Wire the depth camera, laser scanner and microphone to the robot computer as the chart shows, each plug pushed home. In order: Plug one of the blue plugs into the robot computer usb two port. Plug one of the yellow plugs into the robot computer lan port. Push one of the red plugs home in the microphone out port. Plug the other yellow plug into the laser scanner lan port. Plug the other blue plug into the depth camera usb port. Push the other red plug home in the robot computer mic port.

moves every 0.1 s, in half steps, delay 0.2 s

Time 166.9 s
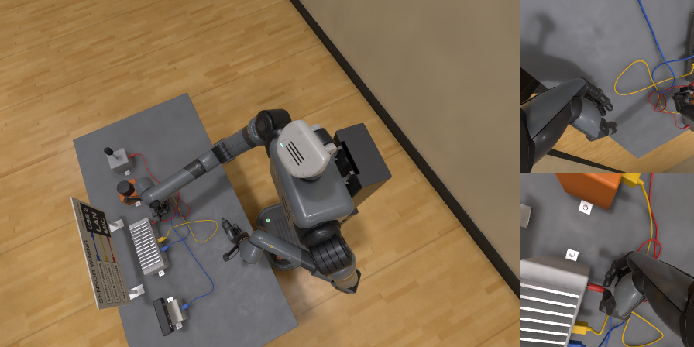C569 R374811316510563423496578562000t518534608i525554609m506544575r487540567e454756375 L450796308441511580498401512022t517472623i525434625m506434625r487459566e565769252

Rt501506496i500494495m500500499r500500499
Rt502512492i499488491m500500497r500500497
Rt503517491i499485489
R499498498m500500497r500500497
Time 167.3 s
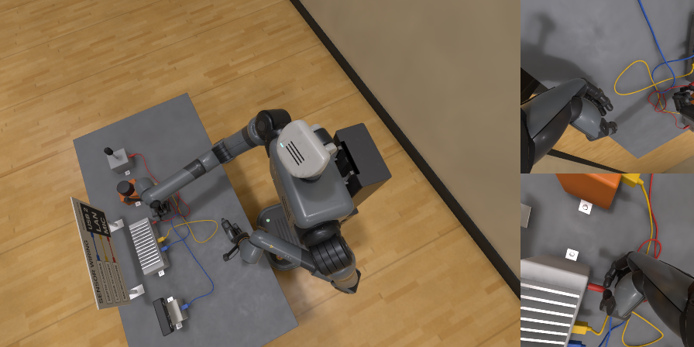C569 R374811316510563423496578562000t517534608i524553609m506544574r487540566e454756375 L450796308441511580498401512022t517472623i525434625m506434625r487459566e565769252

R495496497t504517490i499484489m500500497r500500497
R492492494t504517490m500500497r500500497
R488490489m500500497r500500497
R484490487
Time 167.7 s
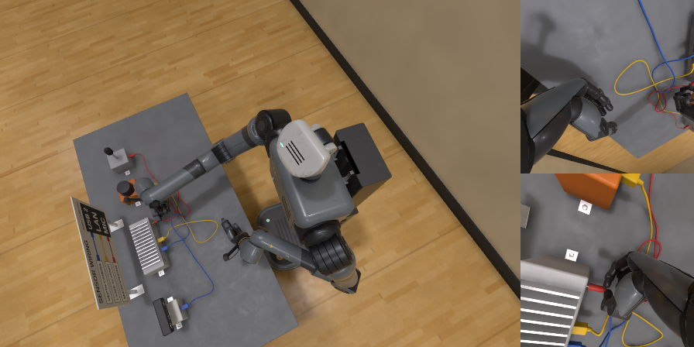C569 R374811316511563423496578563000t516535608i524553609m506544570r487540562e453756375 L450796308442511580498401512022t517472623i525434625m506434625r487459566e565769252

R483488485t505517491i499483488m500500497r500501497
R481490490
R481492492i499482487m500500497r500501498
R482496494
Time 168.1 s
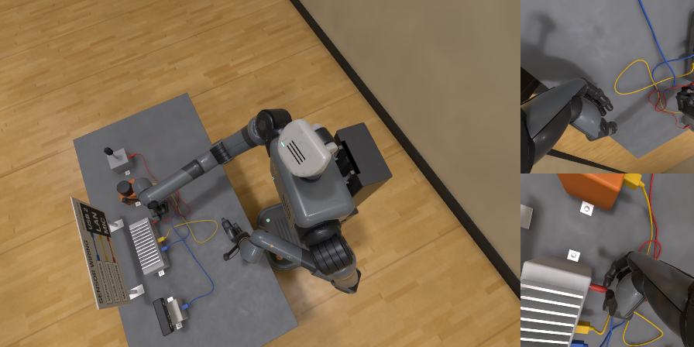C569 R373810316511563423497578563000t513537607i525554610m506544567r487541559e452754373 L450796308442511580498401512022t517472623i525434625m506434625r487459566e565769252

R486500493 L497502497
R488504492t509517491i499481487m500501498r500501499
R491506489
R496502488
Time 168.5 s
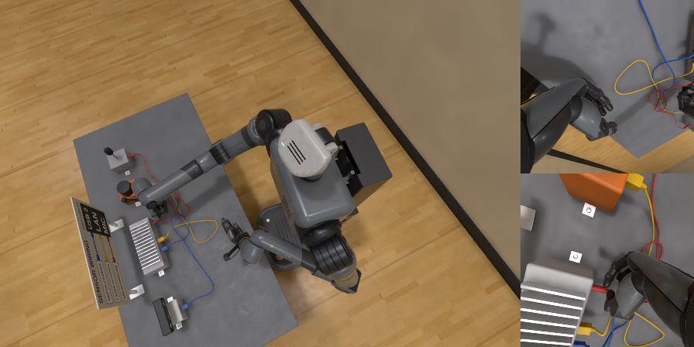C569 R372810315511563423496578563000t511537607i524554610m506544564r487541557e451754373 L450796308441511580498401512022t517472623i525434625m506434625r487459566e565769252

R497496487
R497494490
R495492494 L499500498
R492492496
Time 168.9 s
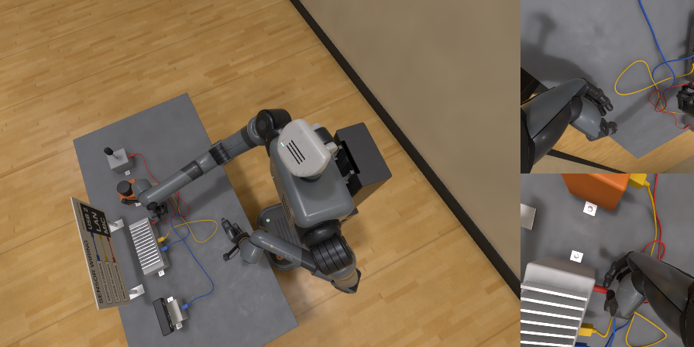C569 R372811315510563423496578563000t511537608i524553610m506545563r487542557e451754372 L450796308441511580498401512022t517472623i525434625m506434625r487459566e565769252

R493494495
R493494495
hold
hold
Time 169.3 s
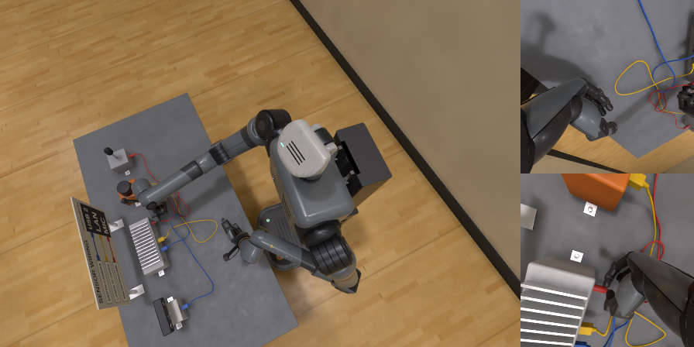C569 R372811315511563423496578563000t512537608i524553611m506545563r487542557e451754372 L450796308441511580498401512022t517472623i525434625m506434625r487459566e565769252

R497496497
R500498500
R503500500
R507500502
hold
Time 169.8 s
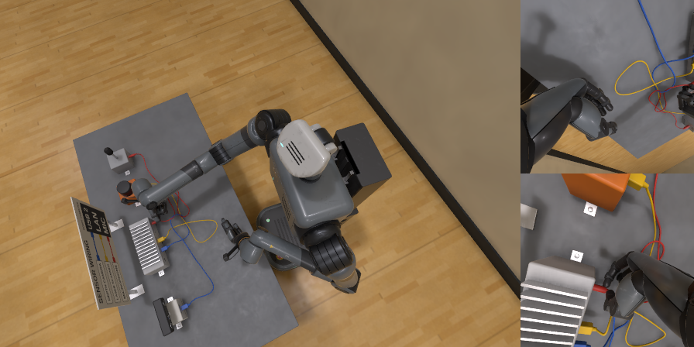C569 R372811315511563423496578563000t512537608i524553611m506545563r487542557e452754373 L450796308441511580498401512022t517472623i525434625m506434625r487459566e566769252

hold
hold
R501500502r500501500
R501502502t505512493i499488490m500499503r500500502
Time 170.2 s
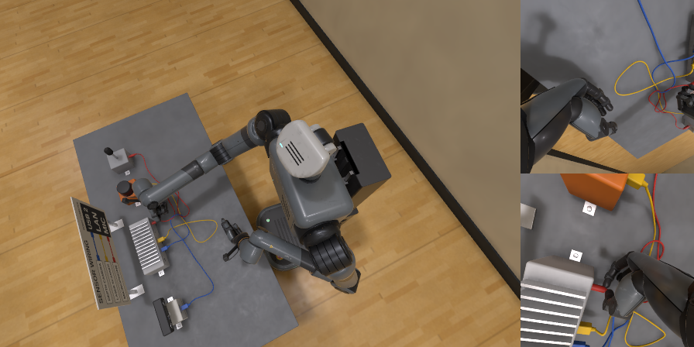C569 R372811315510562423496578562000t514537608i524553611m506545563r487542557e452755373 L450796308441511580498401512022t517472623i525434625m506434625r487459566e566769252

R501502502t504500498i500502496m500498507r500499505
Rt503491500i501512498m500501508r500497507
R498496504t503489501i501513499m500501507r500498507
R495494509t502490501m500500506r500499505
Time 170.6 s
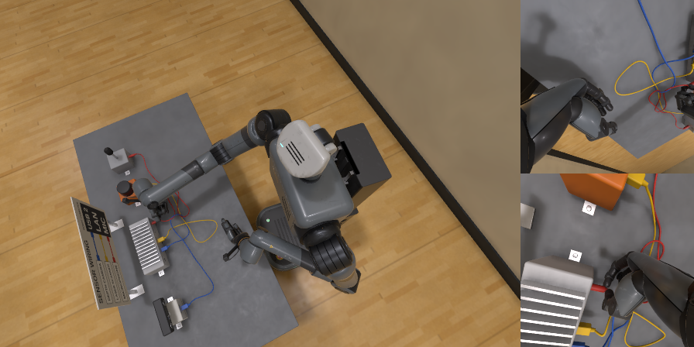C569 R373811315511562423496578562000t515536607i525554609m506543568r487541560e452755373 L450796308441511580498401512022t517472623i525434625m506434625r487459566e565769252

R495488517t500496500
R501480523t500500499i500501500e500500526
R513472525
R528466528i500499500
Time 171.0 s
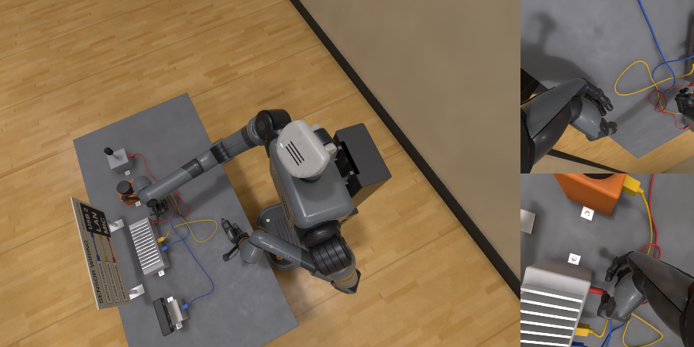C569 R372809318510563423496578562013t518526608i526566609m506544575r487540566e452755375 L450796308441511580498401512022t517472623i525434625m506434625r487459566e565769252

R542464525
R546464525
R538472518
R526482513
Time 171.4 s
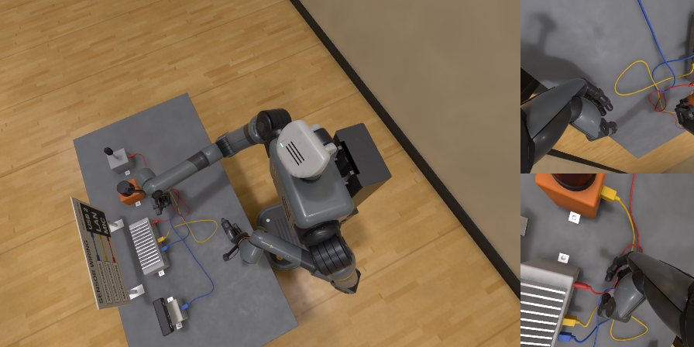C569 R379802323510563423496578563011t518527607i526565609m506544575r487540566e457758383 L450796308442511580498401512022t517472623i525434625m506434625r487459566e565770252

R512492505
hold
hold
R508492504t500497500i501503500
